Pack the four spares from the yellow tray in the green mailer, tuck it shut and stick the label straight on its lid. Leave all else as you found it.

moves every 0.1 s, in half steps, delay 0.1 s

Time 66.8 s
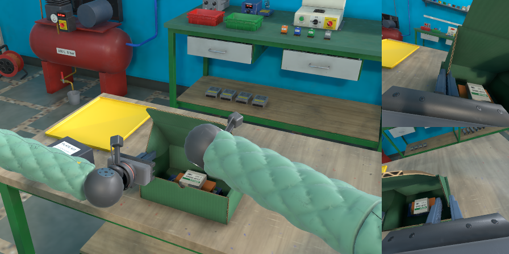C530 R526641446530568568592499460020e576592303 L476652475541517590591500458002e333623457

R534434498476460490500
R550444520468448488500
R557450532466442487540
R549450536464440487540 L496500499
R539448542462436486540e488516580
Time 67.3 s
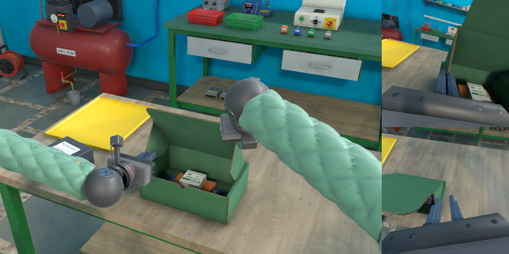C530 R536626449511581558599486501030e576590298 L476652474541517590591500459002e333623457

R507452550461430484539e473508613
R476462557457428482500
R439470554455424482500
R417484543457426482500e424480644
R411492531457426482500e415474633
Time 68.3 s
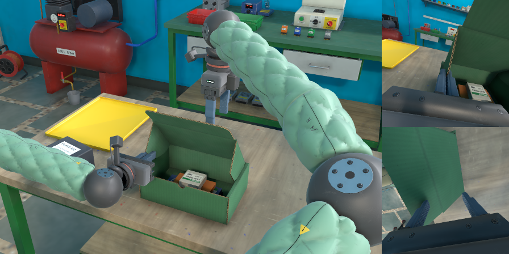C530 R517621463498600494541506591079e552584344 L476652474541516590591500458002e333623457

R486548472476500511500e499534531
R487550475476500511500e499536531
R491548482483500507500e499534529
R496550492488502505500e499536529
R501546503e497534529
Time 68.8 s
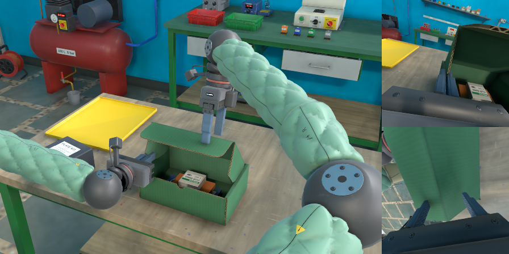C530 R514631459489596475539528588079e553590349 L475653474542516589591500458002e333623458

R505544510e495532528
R508534513e496530526
R507524513e495522524 L500494500500498500518
R504514508e496520520
R501508503e495514515
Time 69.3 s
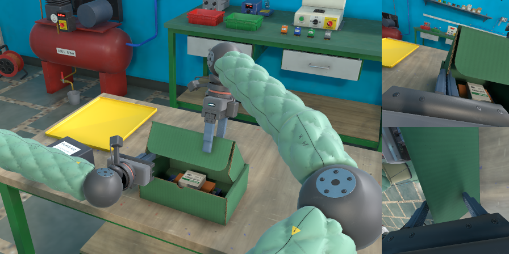C530 R516639461488595472539530587080e552594352 L476652474541518589591500458002e333623457

Re496512513 L498496499
hold
R500502500502500501500 L499498497500500500500
hold
hold
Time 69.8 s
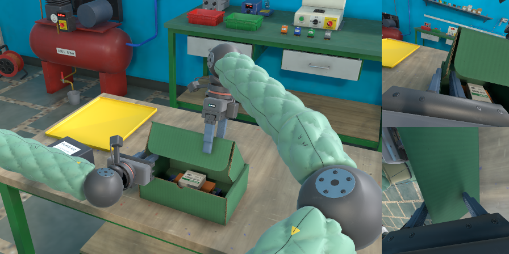C530 R516639461488595472539530587080e552594353 L475652474541517590591500459020e333623457

hold
hold
L498498499
L500498500
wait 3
L487494475
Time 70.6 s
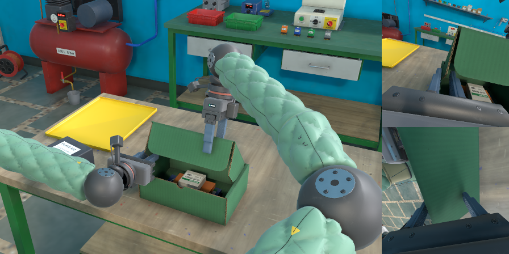C530 R516639461488595472539530587080e552594353 L476652475541517590591500459020e333623458

L475488452500502500500e490500499
R501502498504502499500 L456482434503504505500e472488495
R499504496505502497500 L439480433505508512500e453480490
R499514491513504493500 L413486462511516531500e406472479
R495524488520504489500 L393492502517524547524e361466463
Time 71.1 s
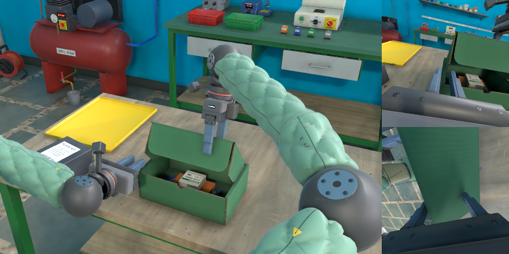C530 R516640461488596474539529587080e553594352 L466650462544518588589506455020e327620456

R495530488527504487500 L377492525521530559500e329464444
R493534487531502487500 L373494525523534566500e323468430
R495536488532500485500 L371492518527536569500e329470415
R499536489532500485500 L372490513527534569500e342478409
R499536491529500486500 L376492507525534568500e356488405
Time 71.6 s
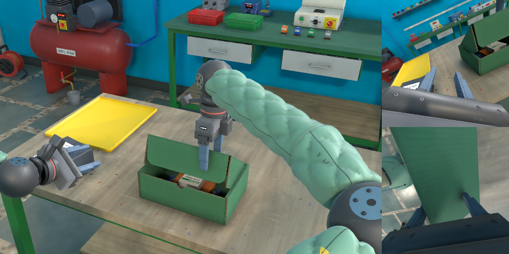C530 R514647458499600498543502590080e560593342 L434648466555528579555559441044e285610440

R499534491529500486500 L381492507523532568500
R500528494522500490500 L386492509524532564500
R500518494514500494500 L393492508523530562500
R500512494507500498500 L400492506522528557500
R497512489e499504504 L410492506519524552500e435546446
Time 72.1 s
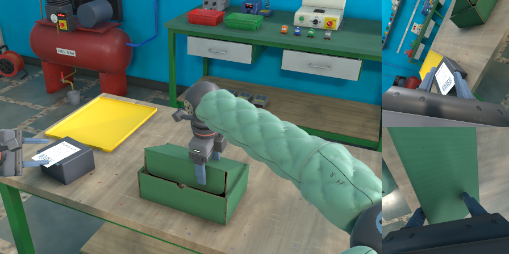C530 R513653456509598518542480589081e565594333 L404647469556544570497586449044e251612415

R495512484497500503529 L425494504516520543500e451556462
R492510479492500504500 L456494501509512526500e476540484
R494508479 L482494498505506512500e494520498
R497504484
R497504489497500501500
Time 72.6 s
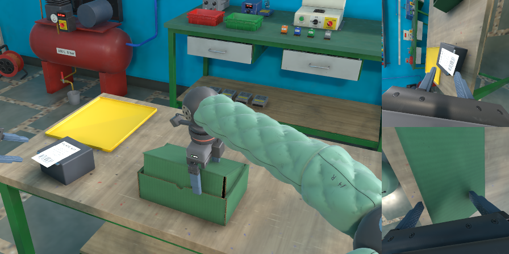C530 R512656453508598516542482589110e566594332 L391646470552552568469586459044e240623406

hold
hold
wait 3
L503496497
hold
hold
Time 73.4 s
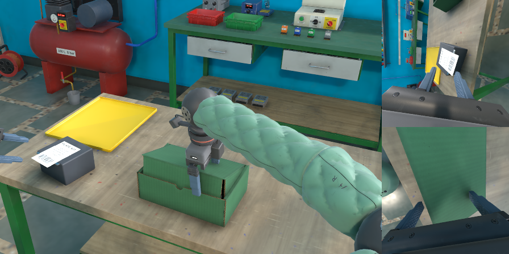C530 R512656453508598515542483589110e566594332 L391646470552552568469586459044e239623406

hold
R497502491497502501500 L505512504505500497500
R494506486497502503500 L509528511511498493500
R494510486494502505500 L513546519514498488500
R495514488494502505500 L518552524517498486500
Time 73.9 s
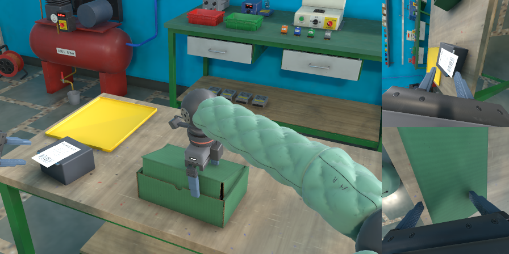C530 R511656451507599515543484589110e566594331 L392650471553547571472589463044e240625406

R499518491492502504500 L523544528514500490500
R499518491 L525526529e527506534
R500516494495500503500 L520508523503500499500e524504531
R502514494 L514502515e520498523
R501510496 L509498505
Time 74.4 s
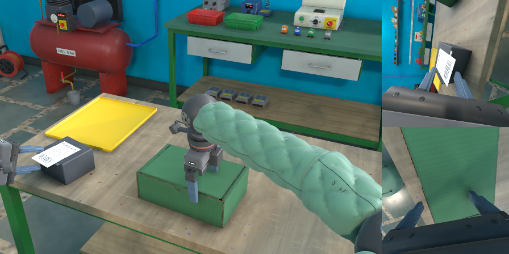C530 R510660450505599511544488589110e567596332 L397659479555538574477593470044e243629412

R501508496497500501500
hold
hold
L501498498500500500460
L501496498500500500460
L501496498500500500461
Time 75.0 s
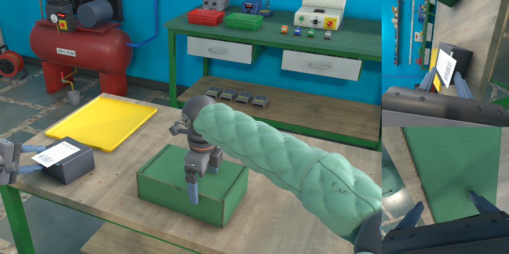C530 R510661450506599511544488589110e567596332 L398659479555538574478593470039e245628413

hold
hold
hold
hold
hold
R501486496 L501488498
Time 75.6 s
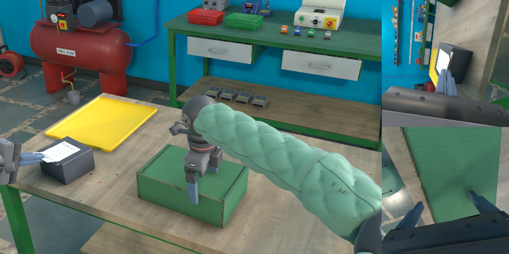C530 R510661450506599511544488589110e567596332 L398659479555538574477593470000e245628413

R500466494e491490508 L502476501
R499436496e487478507 L504460501
R500418500e483474507 L504448501
R508420515497500503500e478480523 L508434496
R517432533492500504460e471488539 L518428491
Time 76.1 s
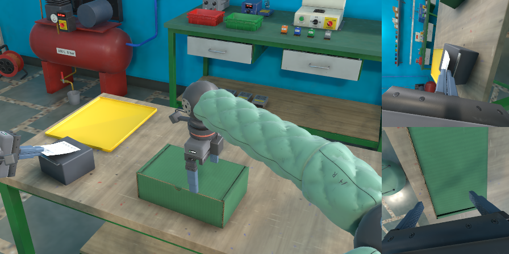C530 R510650450505599510544489589110e565592332 L398652480555538574478593470000e245626413

R526440552490500505460e464492556 L542434488502498501500
R529446561490500505460e458496567 L568452484502496501500
R526456556492500504460 L596474482503494499500
R520464544495500503460 L617486476503494499500e622428580
R512478523497500501460 L623498474501494498500e636434580
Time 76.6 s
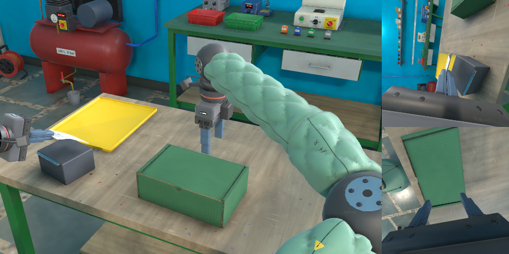C530 R516636463501600502544498590070e557589342 L411639478554537576478593470000e257613421

R506486508498500499460 L628498471503494499500e648438578
R503492499500500500460 L626498472502494501500e652448570
R499496497500500500473 L627500475502494501500e657456562
L627500475501494498500e660462552
L630502473501494498500e664470545
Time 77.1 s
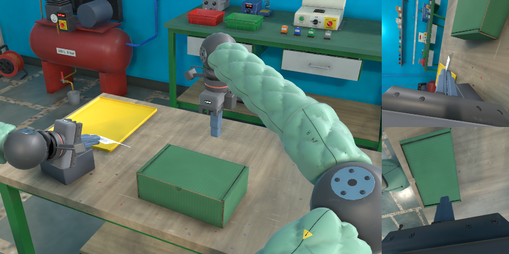C530 R517633467500600500544500590000e554588345 L443640472549536579480593470000e292597439

R501498496 L627498475503494499500e661476535
L625500474502494501500e659484527
L628500473502494501500e660490518
L625498474501494498500e654496510
L618498476501494498500e645502505
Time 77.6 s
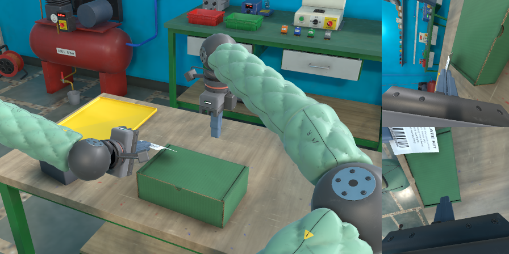C530 R517633467500600500544500590000e554588345 L477641466545535582483594469000e333589446

L607498479503494499500e632506499
L578498485503496499500e597510499
L550498488e563512499
L518496495
L503498497500500500500
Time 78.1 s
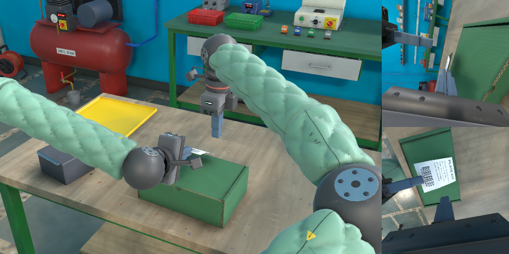C530 R518633466500600500544500590000e554588345 L501641462542534584485594470000e360588445

hold
hold
hold
hold
hold
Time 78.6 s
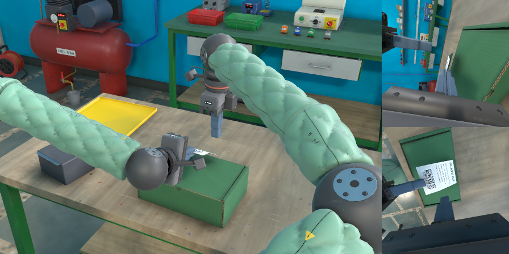C530 R518633466500600500544500590000e554588345 L502641462542534584485594470000e361588445

L492496500
L491496501
hold
hold
hold
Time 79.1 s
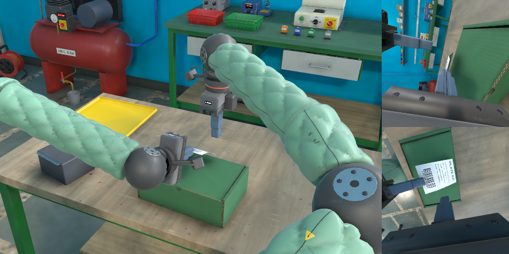C530 R518633466500600500544500590000e554588345 L501641462542534584485594470000e360588445

L496506492500502500500
R496498499 L493514487501504498500
R488514505 L492522485
R479534514501502498500 L492522487501502498500
R469558524e487532542 L492524485
R464572529502504501500e483532547 L492524487503500499500
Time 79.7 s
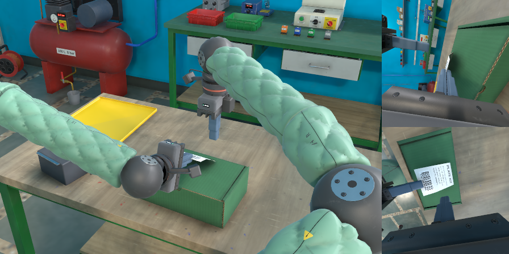C530 R516637468500600500545500589000e554589347 L500646459544534584485594470000e360590447

R464576529e483536547 L492522487
R468572523500502500500e486540546 L493522489
R479558514e491538537 L492522491503500499500
R487546507e496534526 L494522492
R496528501e497524518 L495518494
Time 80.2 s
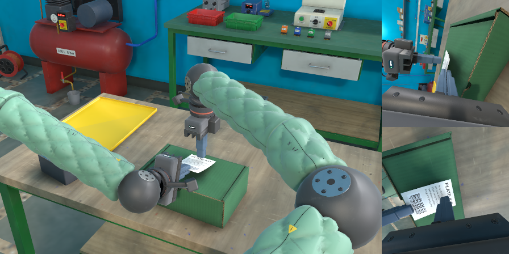C530 R509655474500600500547500588000e552596355 L499652457544532584486595472000e362593448

R496512499 L497510497501500498510
L496506499501500498508
L496502499500500500500
R498502499
hold
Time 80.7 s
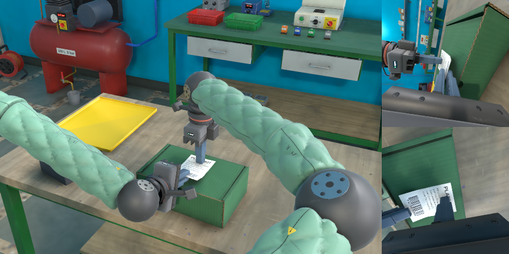C530 R508659474500600500547500589000e552597355 L499656456544531584486595473006e362595449

L498496499
hold
hold
hold
R495486496 L493494489
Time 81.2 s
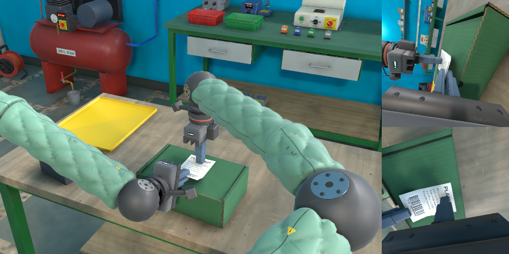C530 R508659474500600500547500589000e552597355 L499656456544531584486595472006e362595449

R492474487 L486488479e498496499
R478476464 L475480465e493488496
R468490442 L464472455e482486497
R474510454 L449466463e465490499
R489522482 L437460480e444486499
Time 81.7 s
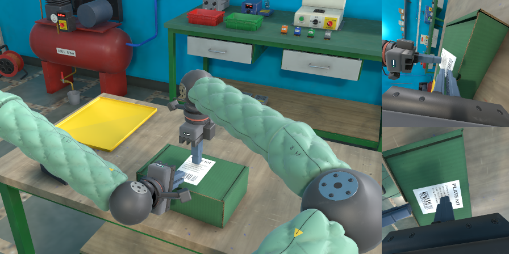C530 R505656468500600500546500589000e554595351 L495653450544531584486595472006e360592447

R496522501 L422458501e421486498
R497506501 L415454509500500500540e407488496
R495484496 L413452511500500500540e401490494
R492468487 L417450510500500500540e404492491
R480470462 L432458508500500500529e421498492
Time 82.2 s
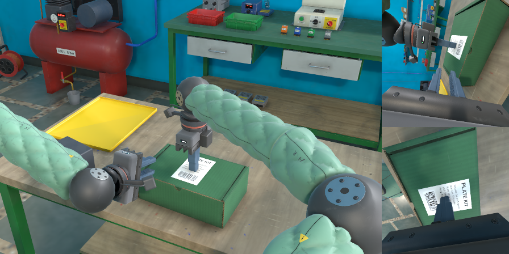C530 R504659466500600500546500589000e555596350 L476642449544531584486595473031e339586445

R472486443 L448468505e439502494
R478508457 L472482502
R491522482 L489490501
R500526500
R500518500 L500500500
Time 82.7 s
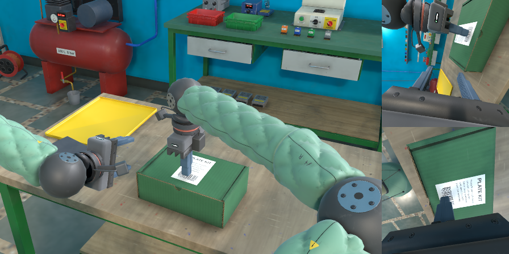C530 R499657458500600500546500589000e558594345 L464636451544531584486595473060e325585443

hold
R499502497
R499502497
hold
hold
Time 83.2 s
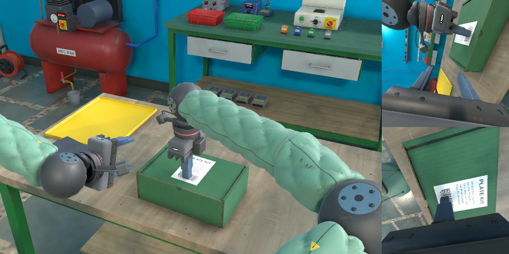C530 R499659458500600500547500589000e558595346 L464636451544531584486595472060e325585443

hold
hold
L501498498
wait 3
R499484497e493496508
R501462496500502500540e492488504
R514436490500502500540e496482492
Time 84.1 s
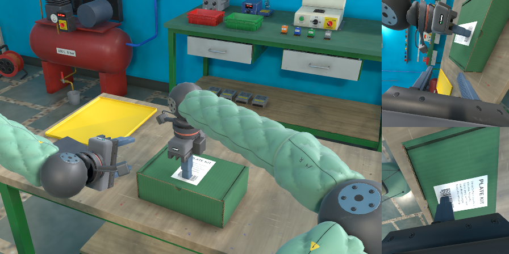C530 R499659458500600500546500589000e558594346 L465636451544531584486595472060e326585443

R529420480500500500540e504484480
R549418469500500500540e512486468
R561420465500500500536e516488463
R559438466500500500500e516494467
R544452474
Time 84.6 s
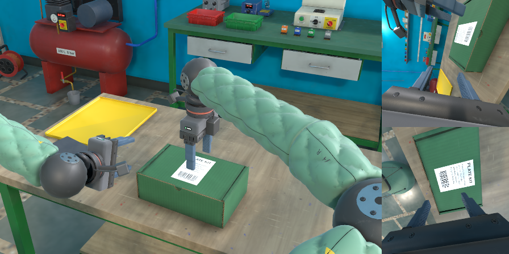C530 R508641453500600500547500588079e560588337 L465636451544531584486595472060e326585443

R523476486
R506490495 L498498499
hold
hold
hold
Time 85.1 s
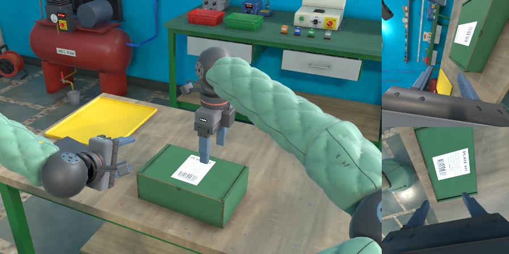C530 R515635450500600500547500588079e562587332 L465636451544531584486595472060e326585443

hold
hold
hold
hold
hold
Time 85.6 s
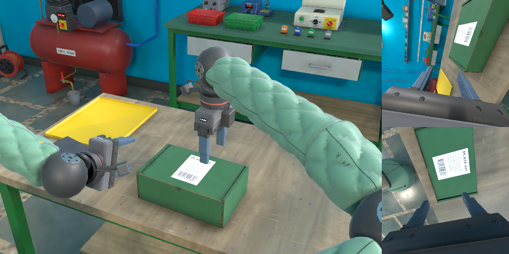C530 R515635450500600500547500588079e562587332 L465636451544531584486595472060e326585443

hold
hold
hold
hold
hold
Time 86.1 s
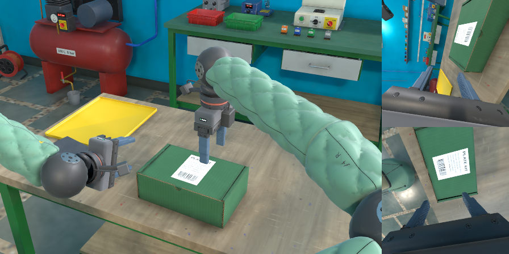C530 R515635450500600500547500588079e562587332 L465636451544531584486595472060e326585443

done
